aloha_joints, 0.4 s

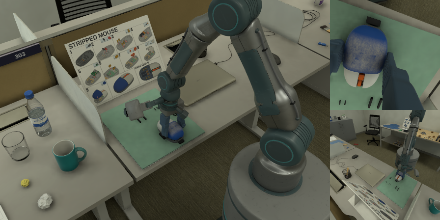R joints -17 27 126 17 26 1, 435 159 41, -1 13 -99, -1 99 13, 69. Torso joints 84. Base. Camera -283 645 981, 60 -41 -69, -58 -81 -3
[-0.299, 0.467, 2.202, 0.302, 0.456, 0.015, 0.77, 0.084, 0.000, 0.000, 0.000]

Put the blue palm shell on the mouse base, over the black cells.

[-0.299, 0.472, 2.204, 0.304, 0.450, 0.013, 0.73, 0.084, 0.000, 0.000, 0.000]
